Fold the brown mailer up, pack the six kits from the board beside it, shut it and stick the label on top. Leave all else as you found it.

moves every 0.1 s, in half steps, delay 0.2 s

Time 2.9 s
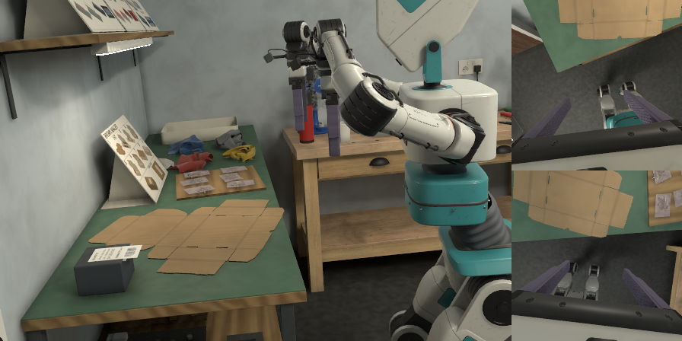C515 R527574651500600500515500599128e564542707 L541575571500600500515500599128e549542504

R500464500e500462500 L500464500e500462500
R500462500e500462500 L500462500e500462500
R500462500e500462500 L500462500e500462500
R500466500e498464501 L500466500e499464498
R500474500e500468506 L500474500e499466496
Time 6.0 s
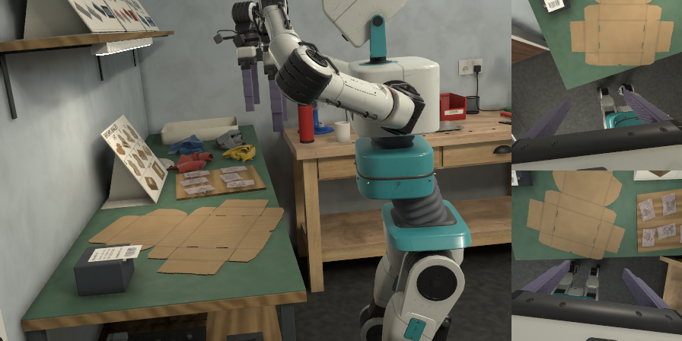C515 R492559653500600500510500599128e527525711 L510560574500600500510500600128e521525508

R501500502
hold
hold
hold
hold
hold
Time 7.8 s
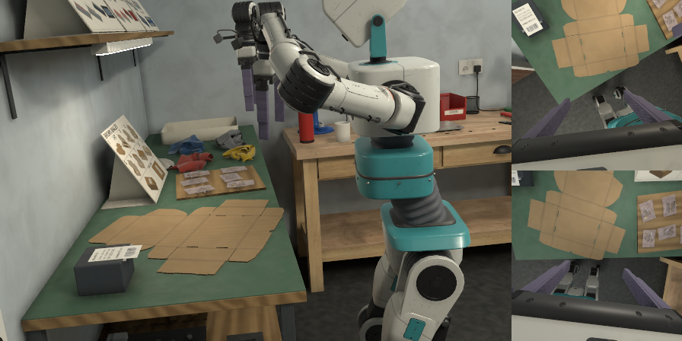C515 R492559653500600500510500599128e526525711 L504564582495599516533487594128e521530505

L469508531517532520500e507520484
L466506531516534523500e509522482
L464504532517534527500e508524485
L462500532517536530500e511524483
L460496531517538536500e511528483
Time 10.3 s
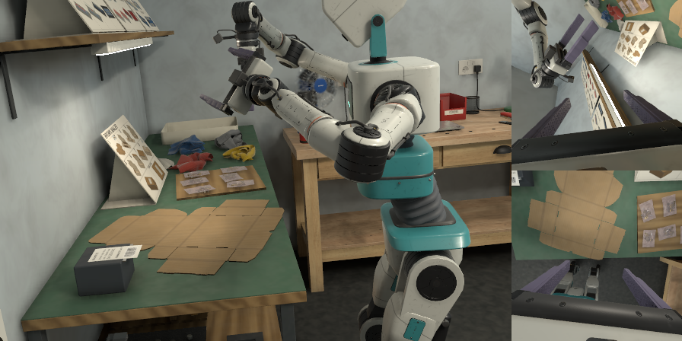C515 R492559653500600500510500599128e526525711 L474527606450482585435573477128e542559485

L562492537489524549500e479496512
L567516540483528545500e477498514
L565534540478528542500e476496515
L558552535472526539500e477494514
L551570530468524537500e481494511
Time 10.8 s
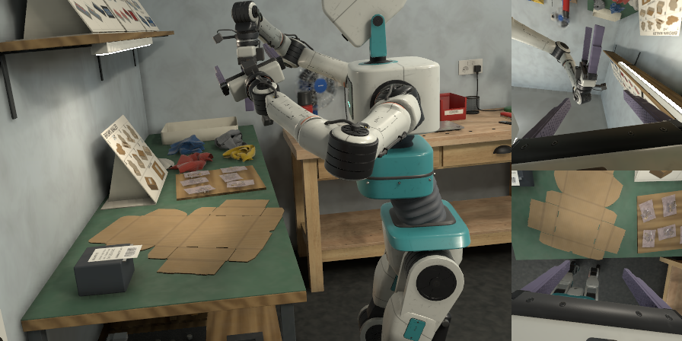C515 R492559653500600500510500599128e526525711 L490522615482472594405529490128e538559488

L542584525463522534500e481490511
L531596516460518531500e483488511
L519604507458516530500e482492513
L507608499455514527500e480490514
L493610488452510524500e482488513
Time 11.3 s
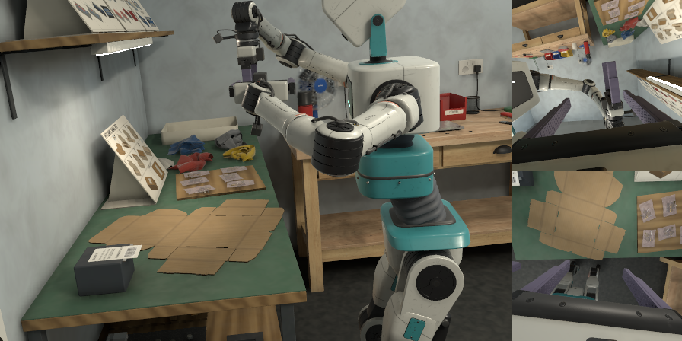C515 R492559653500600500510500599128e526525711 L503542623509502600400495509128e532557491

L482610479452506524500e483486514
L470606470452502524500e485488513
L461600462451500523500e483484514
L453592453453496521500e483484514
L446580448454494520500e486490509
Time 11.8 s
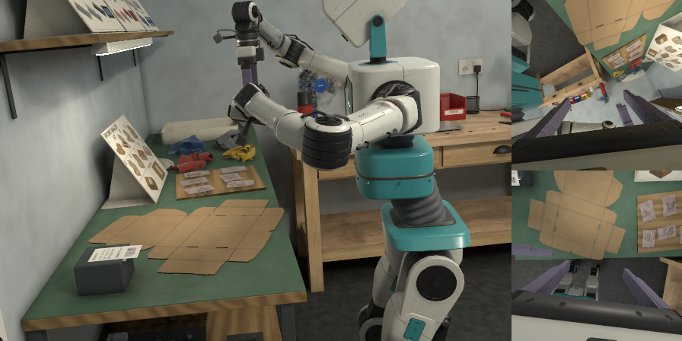C515 R492559653500600500510500599128e526525711 L501572619511546588405479523128e528555494

L442570444457492520500e486492512
L440560441459488519500
L441550439461488519500
L441538439464488520500
L441530439466486518500
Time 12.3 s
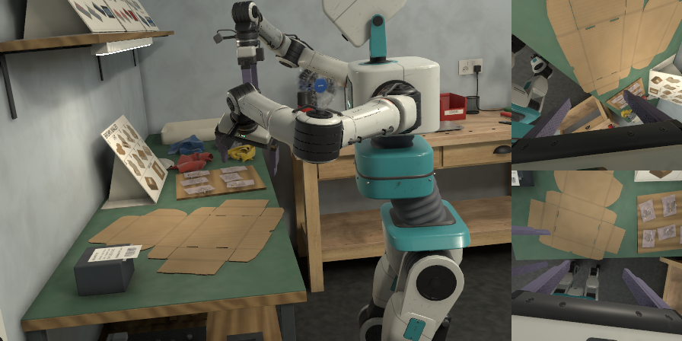C515 R492559653500600500510500599128e526525711 L486593604495578562408472528128e524552497

L444522443469486516500
L449514446473486515500
L455510449476486515500e492498509
L459504454479488515500
L463500458482488513500
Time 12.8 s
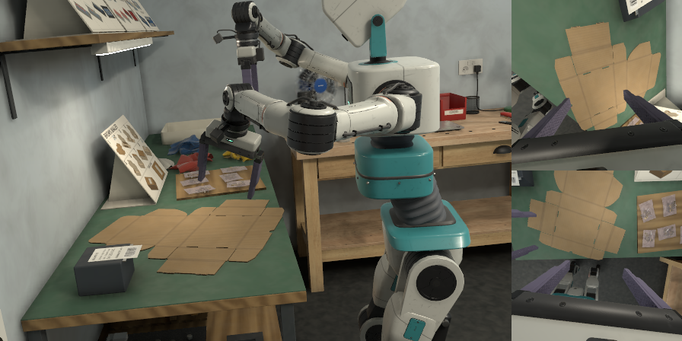C515 R492559653500600500510500599128e526525711 L470601588475591534410466526128e522548499

L468496464483490511500
L476498471486492509500
L479498475488494507500
L485496482492494506500
L490496488495496504500
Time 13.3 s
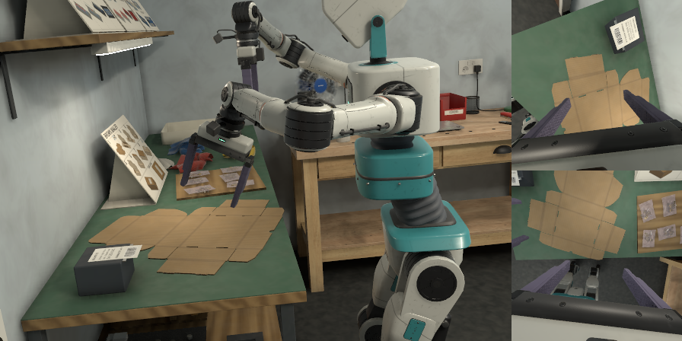C515 R492559653500600500510500599128e526525711 L461601577463591516412460523128e521548501

L494498492497498503500
hold
hold
R476538518495526507479e521494532 L460528499500500500463
R450578537490554513460e536500559 L421556496500500500460
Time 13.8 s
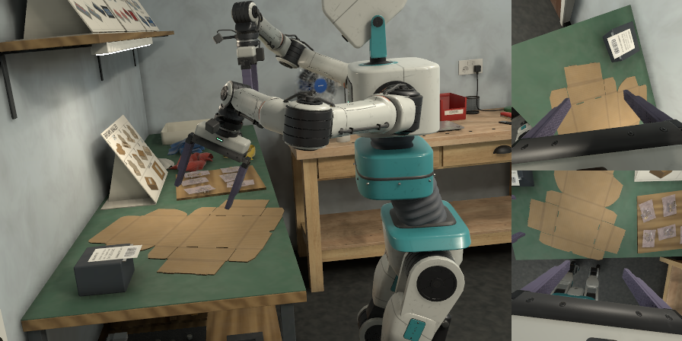C515 R492559653500600500510500599128e526525711 L458600574459591511412458523128e521547501

R438594547489564515460e532524560 L405568496499500498460
R439594546489564515460e521542550 L404566494500500500500
R441590544490562516500e519546544 L404566494
R442588546490562516460e518542537 L404564494500500503460
R440590547490562516462 L404564494500500503464
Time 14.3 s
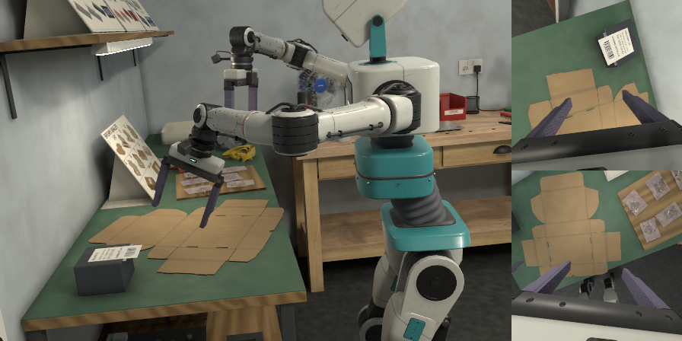C515 R480578662489599495552510585113e532529723 L439614573460591510412459523111e514552508

R440590547490562516500 L411560494
R442590546489562517500 L445538497
R442588549489564517500
R442588549490564516500
R442588549490562516500
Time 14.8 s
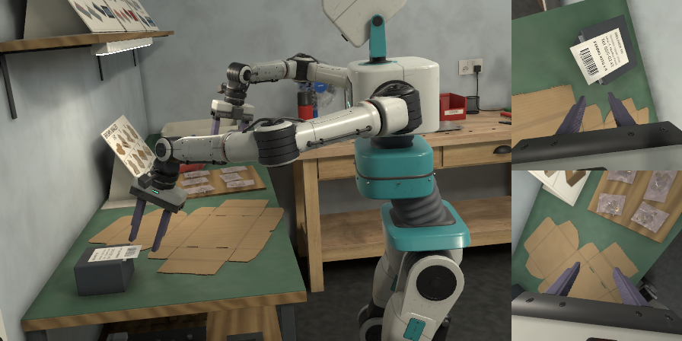C515 R463603675472596498588527540069e535541730 L417629572460591510412459523053e506560523

R442590549490562516500
R448584546490558516500
R468550527493536511500
R488516510
R497498500501502502500 L500500500
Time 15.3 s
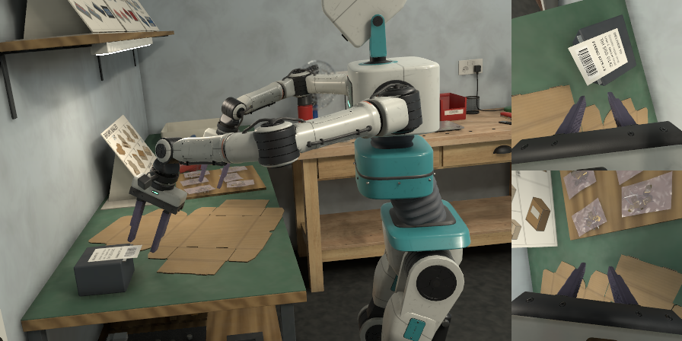C515 R448627688460591509590541483054e533554729 L417629572459591510412458523053e506560523

R500498500
hold
hold
R500530497 L505530512
R500558494e492518491 L508558519
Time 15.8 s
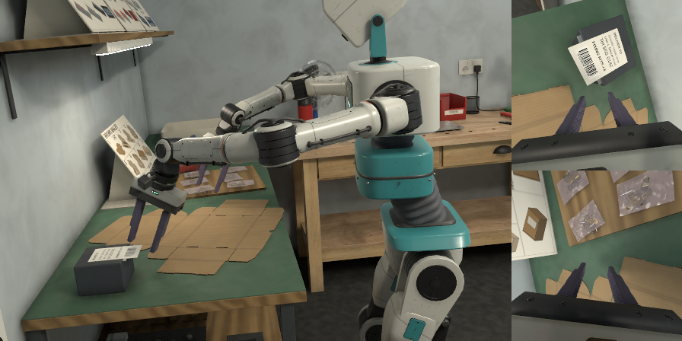C515 R447629690459591511588542477054e532555728 L417629572459591510412458523053e506560523

R502554496 L507554515
R505528496 L507530505
R515512496 L514512498
R516502494498498501500 L522502492500498500500
R509504492499492498500 L540504485500492500500
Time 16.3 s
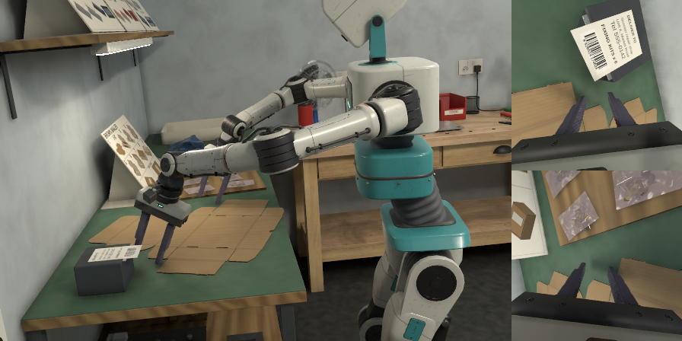C515 R447639689459591511588542478054e531558727 L418639575459591510412458523053e506564525

R498504491500486497500 L554502481500486500500
R493504488500484500500 L560504478500484497500
R490502488500482500500 L559504477500482497500
R487504485498482501500 L559504477500482500500
R484502484498482501500 L560502478500484500500
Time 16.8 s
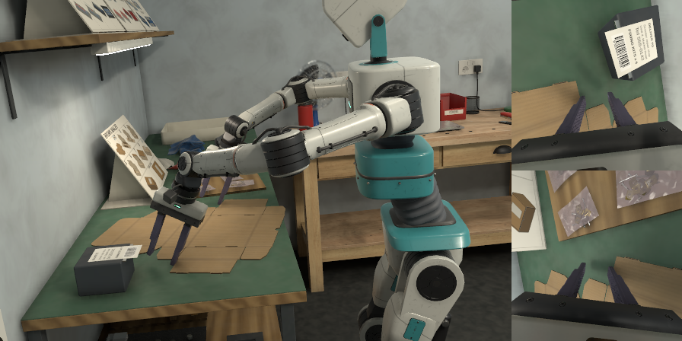C515 R449639687458591508589542485054e532558728 L429639571458590507411457515053e510563515

R484502484498484501500 L560502478500484497500
R487502485498484501500 L557502478500484497500
R488502486501484502500 L554502481499484498500
R490502488500486503500 L546502483499488498500
R492502491498492501500 L531502487499492498500
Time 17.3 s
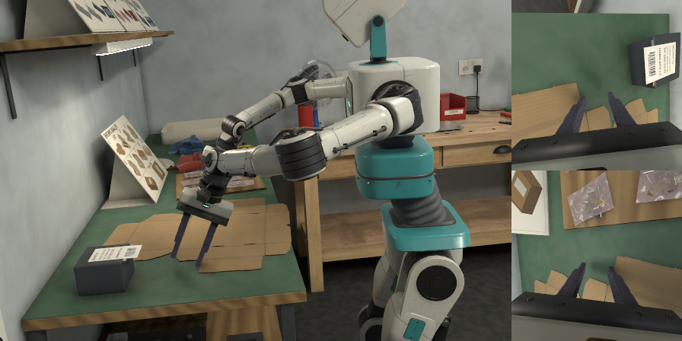C515 R446639684458591500591542500054e532559728 L446639565457590500410457500053e517563505

R493498495498496501500 L518498493500494497500
R490476498 L503476497
R496452495 L494454502500496500510
R536456468500500497500 L501458517503476495500
R579474436502500493500 L517480533507454486522
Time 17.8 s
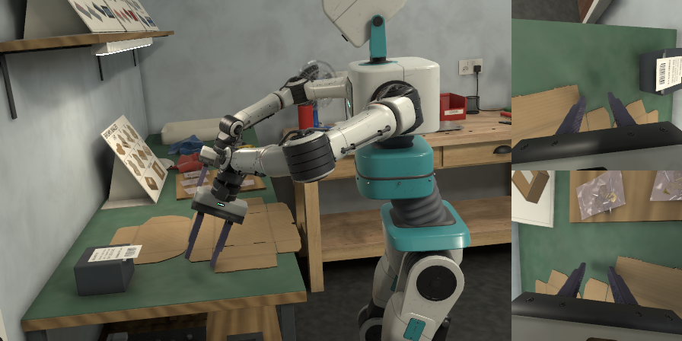C515 R444637681458591497590542507054e531558727 L453637562458591497409458493053e520562502

R598484423501500492500e498478501 L521490540508444485500
R602486422501500492500 L523490543507442486537
R602484422501500492500 L523490546508442485500e462498558
R602486422499500490500 L522492552508442485540e465498561
R601486421501500489500 L522494560508442485540e466502568
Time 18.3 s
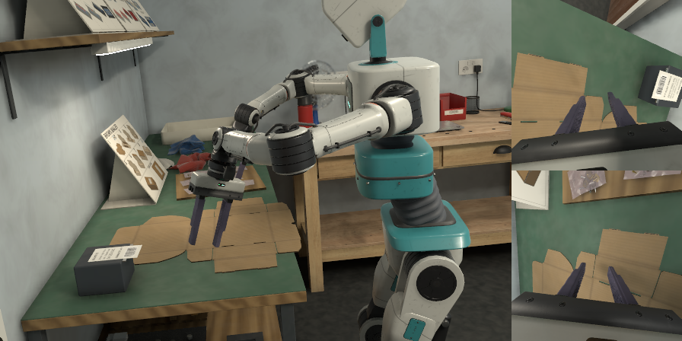C515 R463629666462593497592538507054e531553728 L457630570471595488416468455053e512561512

R601486421501500489500 L522498570510442484540
R601484421501500492500 L520500577511444485525
R601484421501500492500 L521504584511444485500
R599488419501500489500 L523506590513444484500
R592496417499500490500 L525508592513444484500
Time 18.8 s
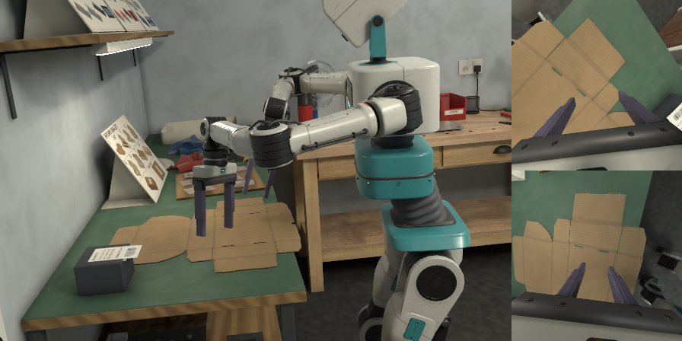C515 R488625646469595498595531507054e524550719 L462629586491599486446483418104e503562531

R569520408500500494500 L523508590513444484500
R545540407e463522393 L522506583511448485500
R522532440500500497500e480516433 L514504551508468491500
R506512479 L504502517
hold
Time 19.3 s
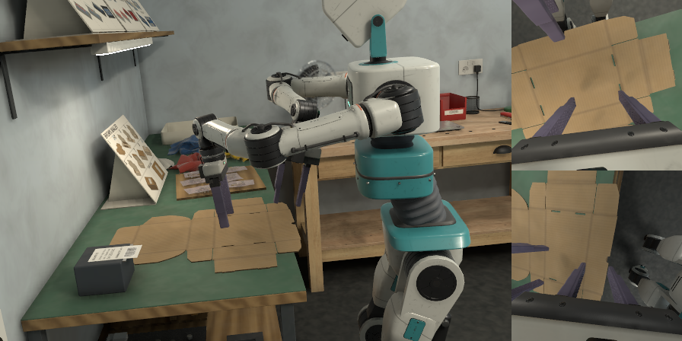C515 R512627620475597499597525507054e513552694 L469631612513599499499499400104e500567549

L498498501500500500500
hold
R500500500 L500500500
R500502500498500501500 L502506499
R500516500498500510500 L503532500
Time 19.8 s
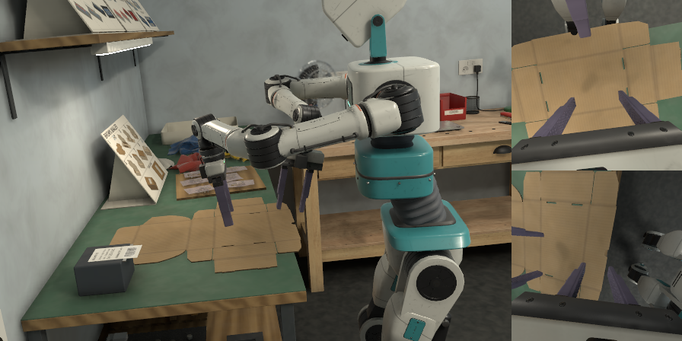C515 R512629618476597499597524507054e512553691 L470631615514599501504500400104e500567551

R500532500500500518500 L506558500
R499540498500500521500 L504556499
R497540500498500523500 L500540500
R496546501499500517500 L500526500
R494552500 L500518500
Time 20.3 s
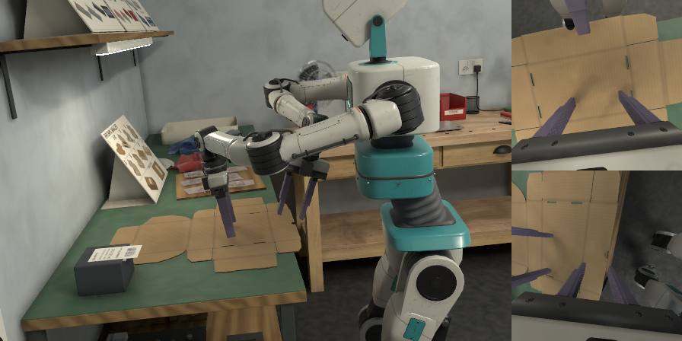C515 R512634618465594498593535507054e512556689 L471640615515599501504500400104e501571550

R483530499 L500520500
R473500499
R479482500
R489476499
R489470499
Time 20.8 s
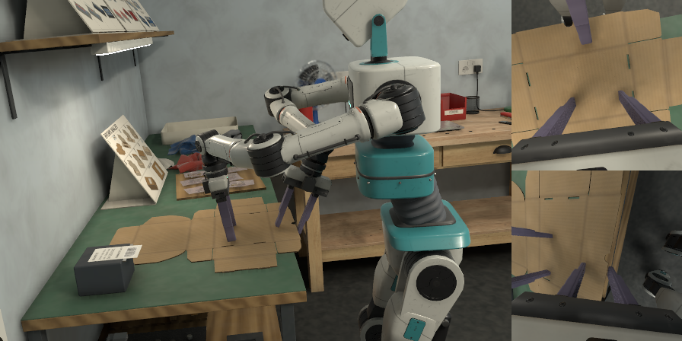C515 R509643617458591497590542507054e512561687 L471642615514599501504500400104e501572551

R484466500
R480462498
R475460498
R469462497
R463464497498500504500
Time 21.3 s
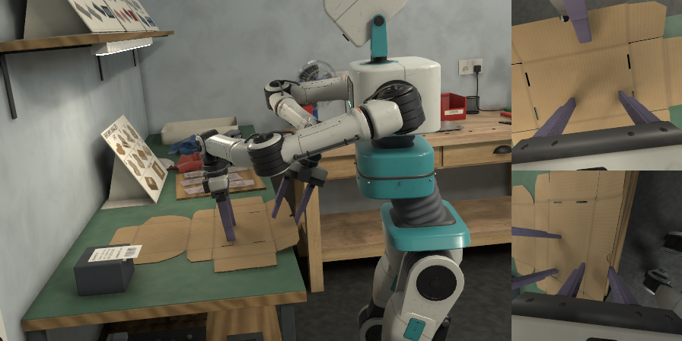C515 R508635617459591497591541507055e512556688 L470642615513599501504500400104e501572551

R461468497
R459472498
R459480498500500506500
R459486498499500508500
R458490496499500508500
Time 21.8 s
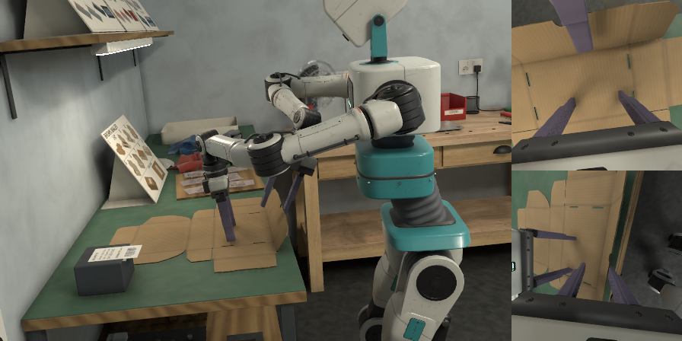C515 R500626617458591497591542507054e512551691 L470642615513599501504500400104e501572551

R455494496499500508500
R455502496499500508500e500494500
R456508498498500510500
R459514498498500510500
R460518499499500508500
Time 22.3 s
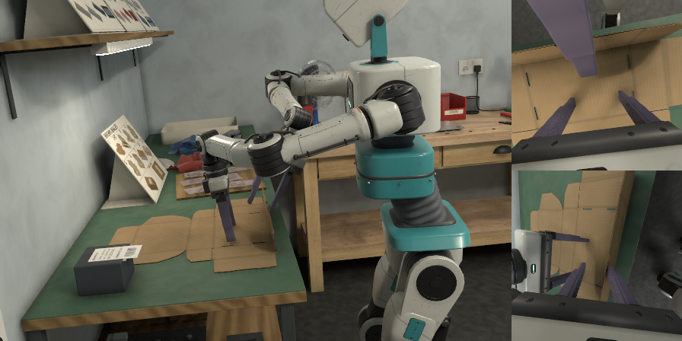C515 R491624616453588497588547507054e512549691 L470642615513599501504500400104e501572551

R465524498499500508500
R467530499499500508500
R476528499501500507500
R484524500
R487522500500500503500
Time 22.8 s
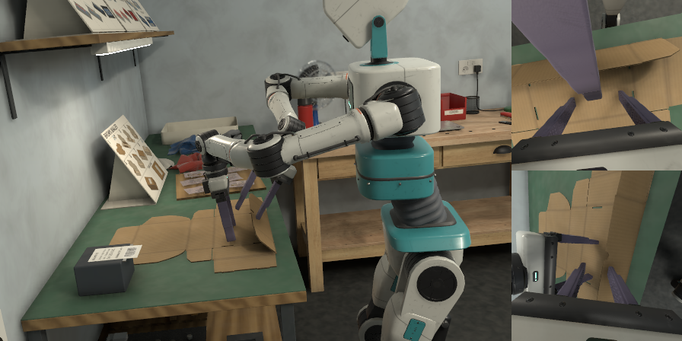C515 R482629615446584496584554506054e512552690 L470642615513599501504500400104e501573551

hold
R490518501
hold
hold
hold
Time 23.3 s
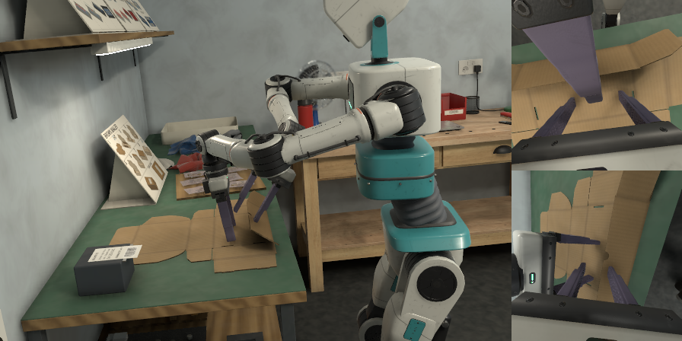C515 R481630615445583496583555506054e512553690 L470642615513599501504500400104e501573551

R497510500499500498500
R506502500499500496500
R521488500500500494500
R535482502501500489491
R539496503501500476500
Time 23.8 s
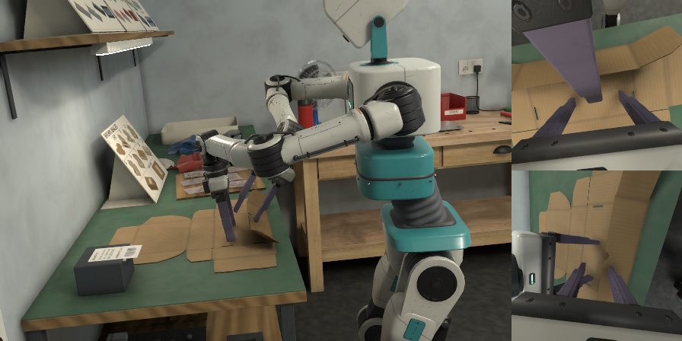C515 R481630615446584496584554506053e512553690 L470642615513599501504500400104e501573551

R537516503503500463480
R534526503504500458500
R535528502502500459481
R538528502502500459500
R534524503503500461500
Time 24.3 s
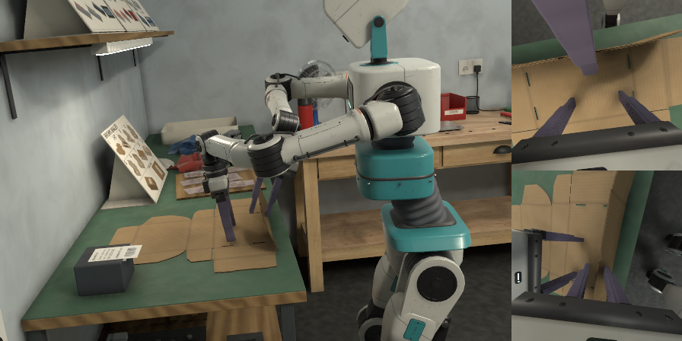C515 R491630616469595498595532507034e512552691 L470642615513599501504500400104e501573551

R520514502502500475500
R506504500499500490475
R500502500499500498500
hold
hold
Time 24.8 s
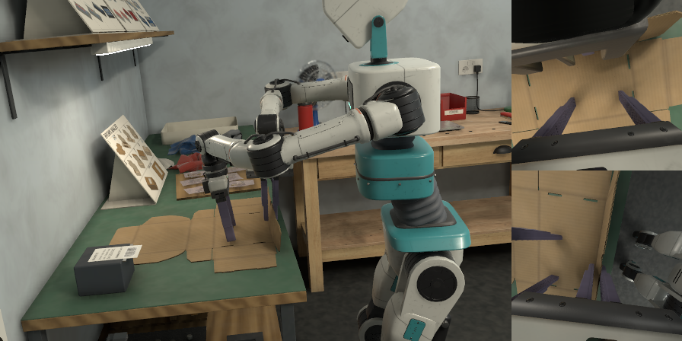C515 R499634616495600500600505507004e512556690 L470642615513599501504500400104e501573551

L500514497502500499482
L494480484
L486442468503500497473
L482420463519498497500
R500500500 L485428463535494495483
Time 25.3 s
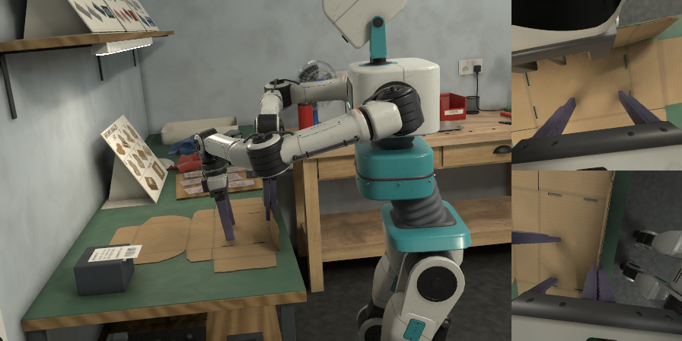C515 R498634616495600500600505507003e512556690 L469638612514599501504500400100e501572550

R501488502 L485438463546490490500
R505470503 L485444463555488488496
R509456505 L484444462561486488500
R512448508 L482442460561486488495
R516444510 L481440459559486490500
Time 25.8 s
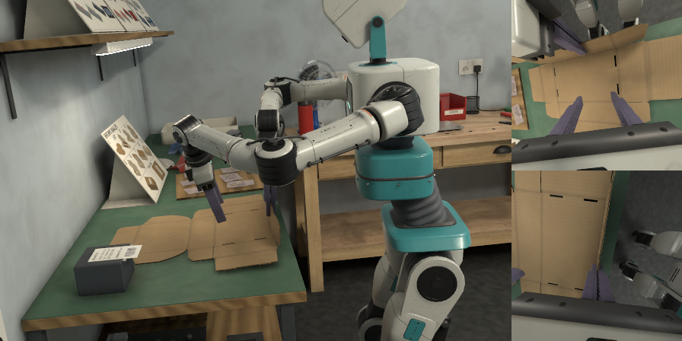C515 R499630617495600499600505507002e512555691 L465620602519590540514538409068e506570527

R519444513 L481442459560486491496
R522444513 L484452456562488490500
R522444513 L491464455561488488496
R523446515 L500484456559488490500
R523446515 L507504455559486490495
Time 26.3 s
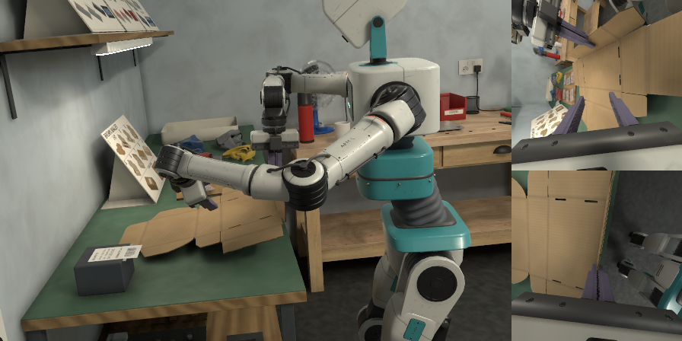C515 R504614620495600499600505507002e514547695 L460605590517551584529579446055e518579510

R522444513e509462511 L514522457561486488500
R519444513 L516540460556488489500
R517446511 L515564472539492493500
R513446510 L511578485520498496500
R508444506 L506552495
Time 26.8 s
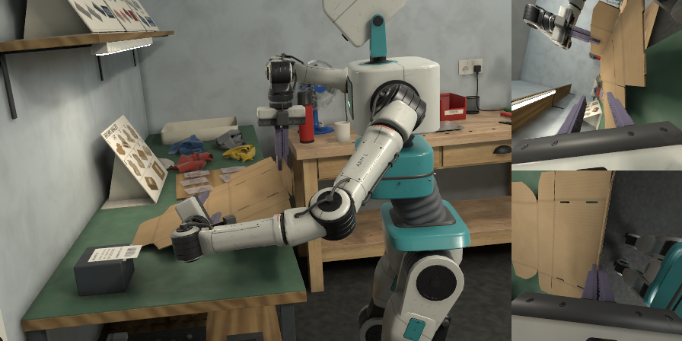C515 R510599624495600499600505507002e516537699 L463609578507499600540591498050e531594507

R505448503
R504468502 L501502502
R503490500
hold
hold
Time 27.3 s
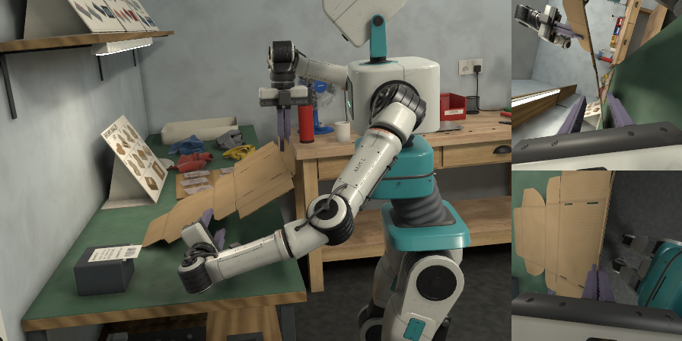C515 R512587625495600499600505507002e518531700 L464618577507493600541591503050e530599513

hold
L502500540498498501496
L504500583500498503488
L507498599
L507494596500500500481
L507494586
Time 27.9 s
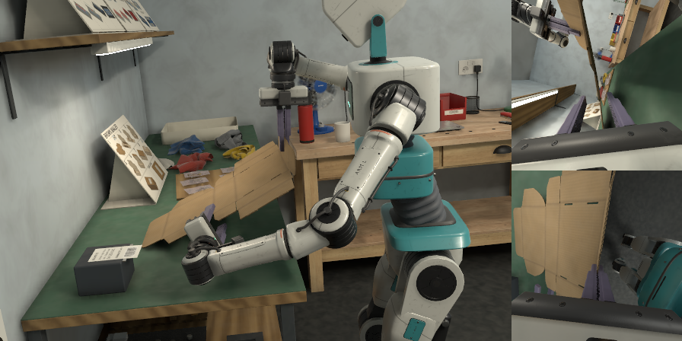C515 R512587625495600499600505507002e518531700 L464618588507494600540592503050e531601513

L504496573
L503498550
L503498529500500500469
L502498512
L500500503
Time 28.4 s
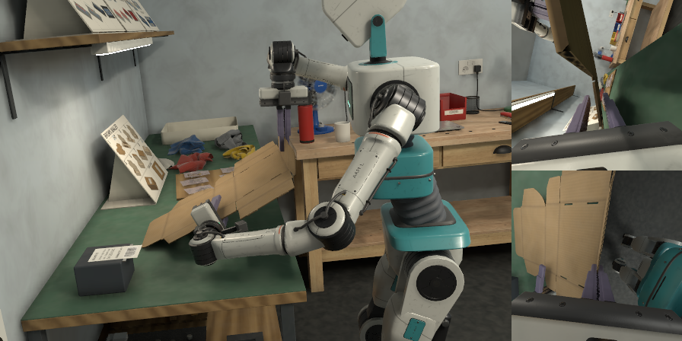C515 R512587625495600499600505507002e518531700 L466617607507494600540592503021e531605519

hold
R500502500 L498500501500498503500
R500510500 L494496500499498514500
R499520498 L489494499498500528500
R499530498 L486490499497500539500
R499536496 L486488496496500548500
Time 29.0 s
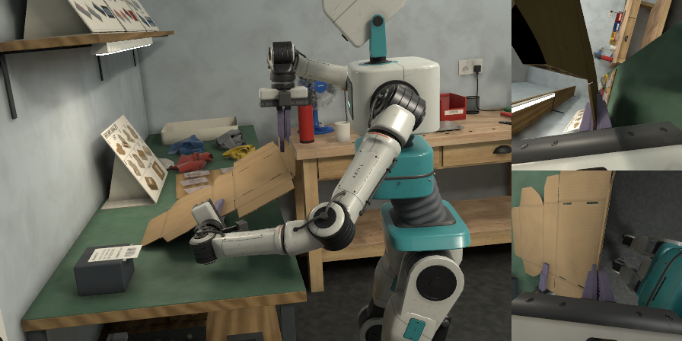C515 R512588625495600500600505507002e518531700 L465617608507494600536593503002e531605519

R497540490 L487490490496500551500
R494542484 L487494485497500552500
R491546476 L489498478497500552500
R491548471 L491500474495500554500
R490548466 L494508468495500554500
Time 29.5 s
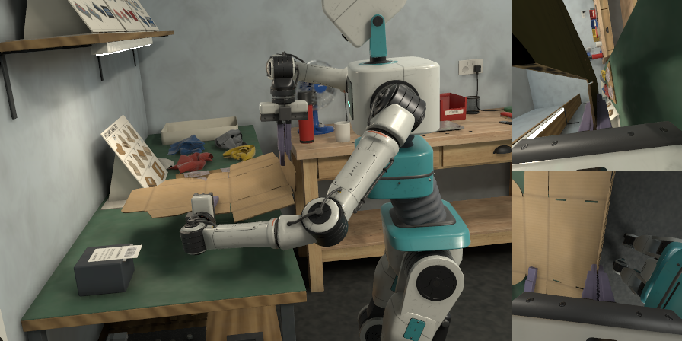C515 R511598623495600500600505507002e516537698 L461614606508501600494600500002e528603520

R488548463 L495516465495500554500
R486548462 L498522463495500554500
R486548462 L498526463495500554500
R488548461 L500530463494500552500
R488548461 L502532465494500552500
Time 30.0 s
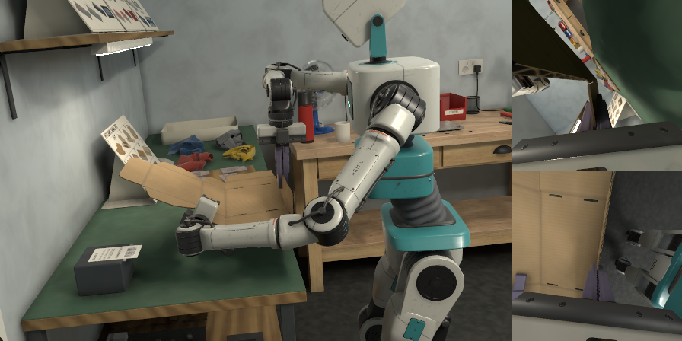C515 R509612614496600500600504507002e513544689 L459616597506508600448585497002e529602517

R489548465 L504534468495500554500
R490546469 L508536472497500552500
R492542475 L510534478496500551500
R493536480 L511532483494500552500
R494526487 L514526491495500554500
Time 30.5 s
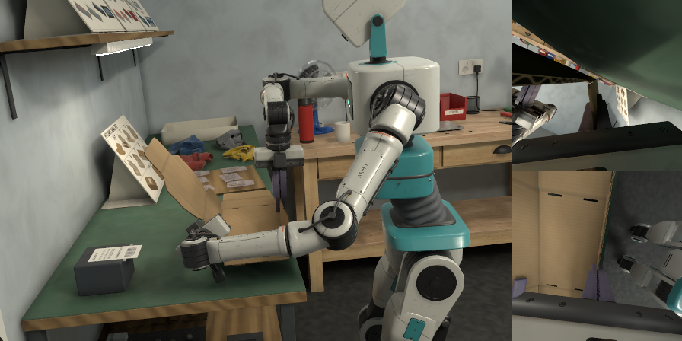C515 R505626604496600500600504507002e511551679 L460625588501513599414551494002e533604515

R498518494 L516520497496500551500
R499512498 L516514500496500542500
R500508500 L511510501497500531500
L507506502499500517500
R500500500500500500524
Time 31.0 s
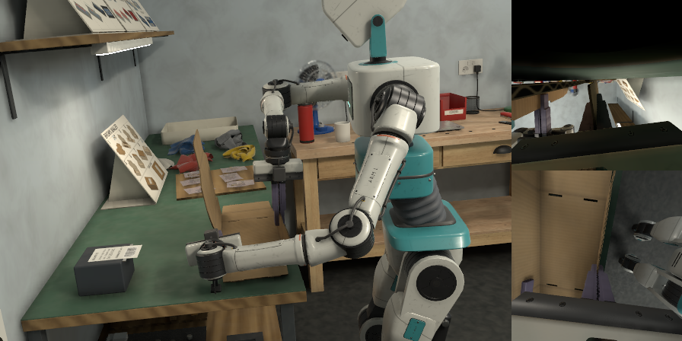C515 R504633601496600499600505507002e511555676 L464631585494516599401507493002e541607512

R499500498500500500500
hold
hold
hold
R501500502
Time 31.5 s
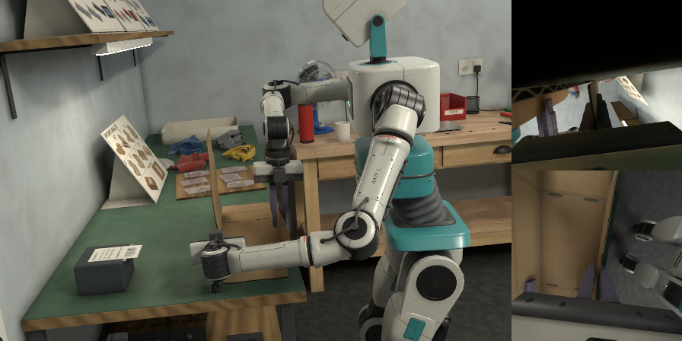C515 R504634601495600499600505507024e511555676 L465631585493516599400500493002e543608512

hold
hold
hold
R501458510
R502422524
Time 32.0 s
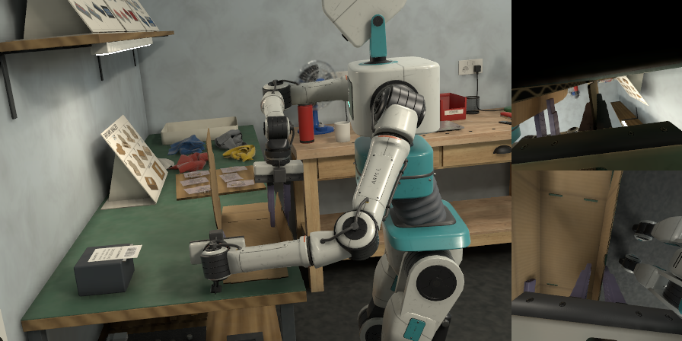C515 R504634601495600500600505507027e511555676 L465631585493516599400500493002e543608511

R511430551494492500500
R520462574487484497494
R526490588485482497500
R530508589485480497488
R532516591485478497500
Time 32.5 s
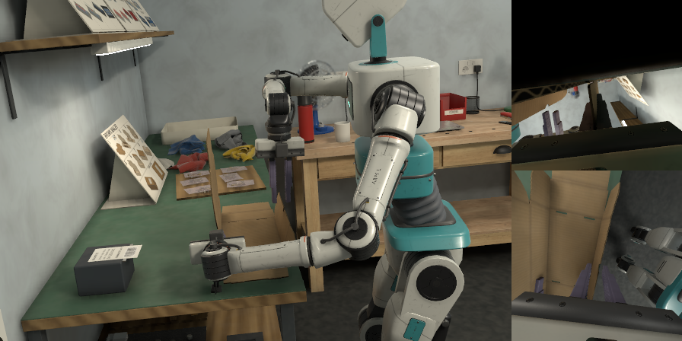C515 R507620614495600492599506514025e512549690 L465631585493516599400500493002e543608511

R532518591485480497495e567520621
R532522588485480497500e581522615
R529530585485480497491e591522606
R521552569489486496500
R513574549495492497500
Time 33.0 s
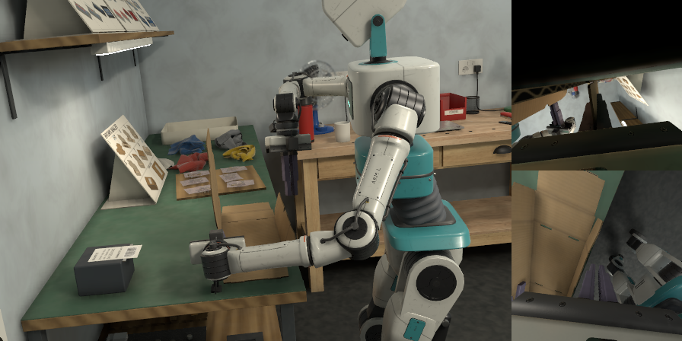C515 R516625638500597476594508532000e529555725 L465631585493515599400500493002e543608511

R506572529
R494554518
R458518530501500502500
R425488544500496503500
R416476534501486504500
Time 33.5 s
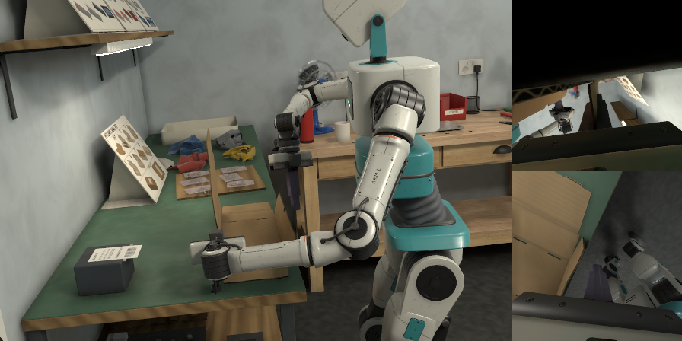C515 R517641649503596472592508537000e542563736 L465631585493515599400500493002e543608512

R420476510501478507500
R430478485501474507500
R439480468499474508500
R452484452499474508500e451492455
R465488443499474508500e456488456
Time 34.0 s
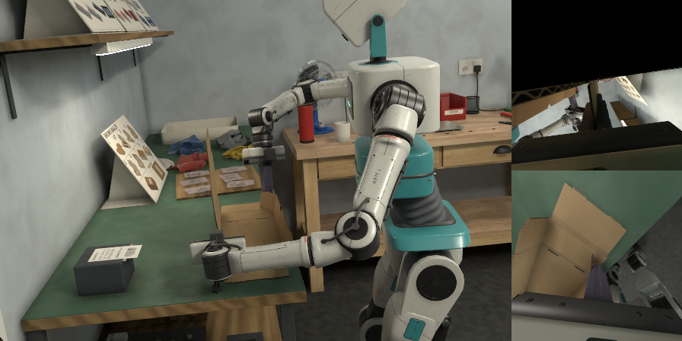C515 R496635653503596473584512553000e538561734 L464631585492515599400501492002e543608511

R483492439499474508500e463498458
R500498438499474508500e468506459
R515504440498474510500e477504470
R527508448498474510500
R538510461499474508500
